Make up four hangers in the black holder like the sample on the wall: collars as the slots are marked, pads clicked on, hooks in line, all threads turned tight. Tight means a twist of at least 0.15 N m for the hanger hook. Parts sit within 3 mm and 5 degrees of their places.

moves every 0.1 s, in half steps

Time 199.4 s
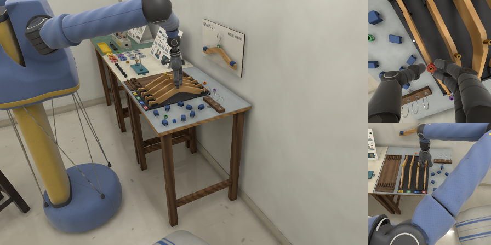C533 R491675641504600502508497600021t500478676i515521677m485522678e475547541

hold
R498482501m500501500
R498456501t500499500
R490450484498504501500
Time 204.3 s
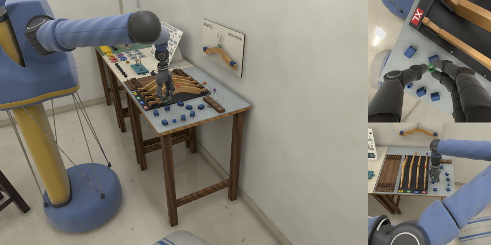C533 R473682612500600500557500582009t500484676i515516678m485515678e467556513

R499458604
R501458603e529476592
R501458603e525472593
R500458606e521476594
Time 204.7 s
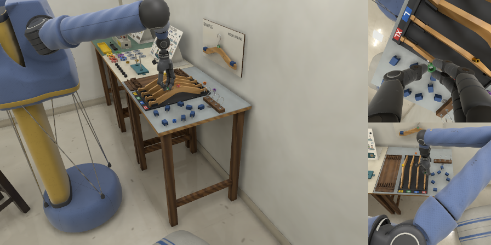C533 R473673634500600500557501582009t500484676i515516678m485515678e474549535

R499460604e517480589
R500458606e513480590
R500458601e507474590
R499462599e496448596
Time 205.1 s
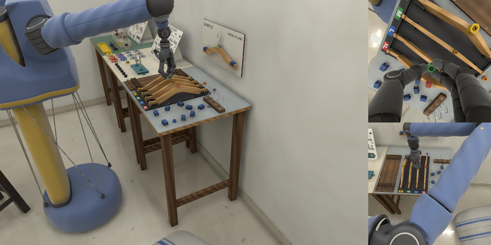C533 R474665657499600499557501582009t500484676i515516678m485515678e477543556

R499468591e493452591
R499478572e497478566
R498490551
R500496525
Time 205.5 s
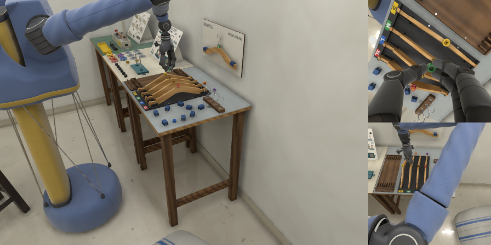C533 R474661673499600500557501582009t500484676i515516678m485515678e476536572

hold
hold
R496496501
R496500501501502497500
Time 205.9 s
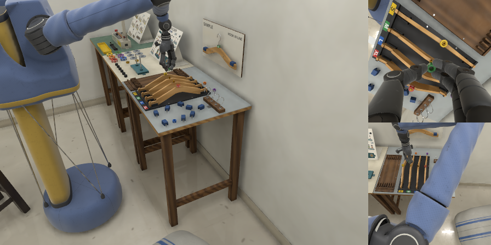C533 R474661673499600500557500582009t500484676i515516678m485515678e476536573

R499518498503502495500
R501536496503500495500
R501540497503500495500
R498534501
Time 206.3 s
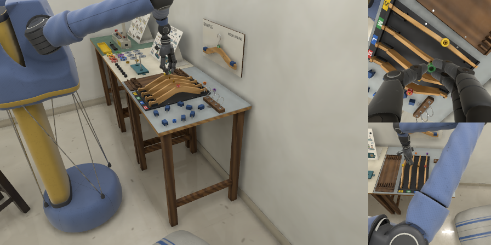C533 R475667673503600502557497582009t500484676i515516678m485515678e477541572

R496526501e505516503
R496518501
R498512501
R497514499
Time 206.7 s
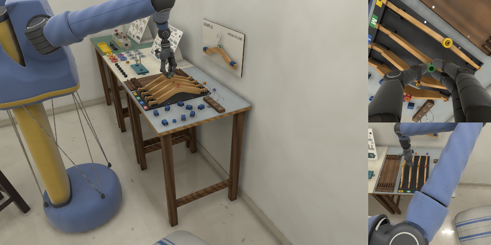C533 R475672673503600502557497582009t500484676i515516678m485515678e478543573

R497514499
R496512501
R497506503
hold
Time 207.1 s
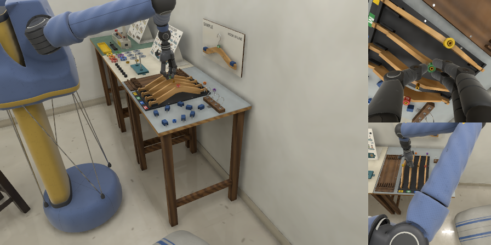C533 R475675673503600502557497582009t500484676i515516678m485515678e479545573

hold
Rt500506498i500494498m500494498
Rt500499500i500499500m500499500
Rt500498500i500501500m500501500
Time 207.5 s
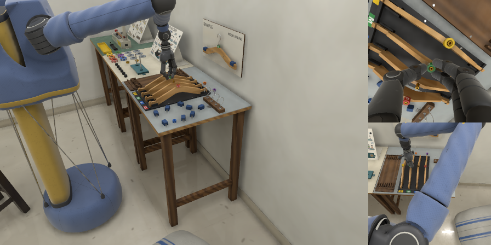C533 R475675673503600502557497582011t500482676i515516678m485516678e479545573

Rt500498500i500503500m500503500
Rt500497500i500504500m500505500
Rt500495500i500506500m500508500
Rt500495500i500506500m500508500
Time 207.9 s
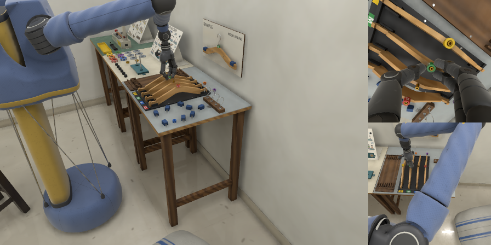C533 R475675673503600502557497582021t500478676i515521678m485521678e479545573

Ri500503500m500507500
Rm500505500
hold
R498482501m500501501
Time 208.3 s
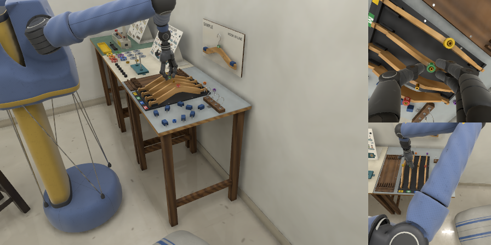C533 R475675673503600502557497582027t500476676i515523678m485526678e479545573

R498456501m500498500
R499446484500496500500m500497500e491468473
R500458456500492500500
R506478429498490501500
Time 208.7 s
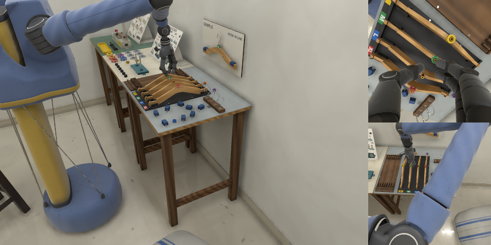C533 R476666666503600502554496584026t500476676i515523678m485524678e477539567

R507502409498486501500
R507514403499484503500e492510406
R506518399499484503500e487510405
R507516401498484501500e485514406
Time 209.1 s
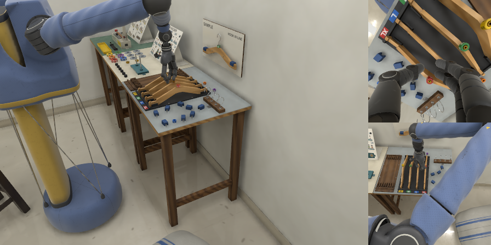C533 R478669645502600502544497590025t500476676i515523678m485524678e475540547

R505518401498484501500e483518405
R507520401498484501500e480518408
R507520403498484501500e476520409
R509518400498484501500e471522408
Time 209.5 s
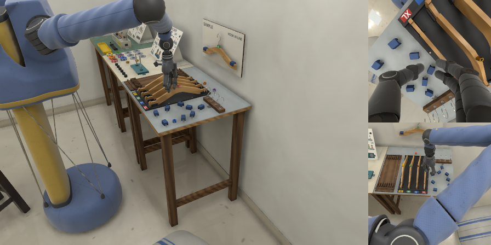C533 R480674623502600502533498594025t500476676i515523678m485524678e470544527

R507518401498484501500e468526405
R505518401498484501500e466524410
R507520401498486501500e462526412
R507520401496486501500e459524417
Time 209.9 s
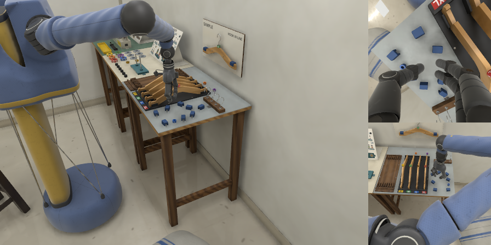C533 R482679601501600502522498598025t500476676i515523678m485524678e462548506

R507520401496484501500e457546409
R507520407498484501500e456562412
R507526413498486501500e458552424
R505530433497490499500e468532449
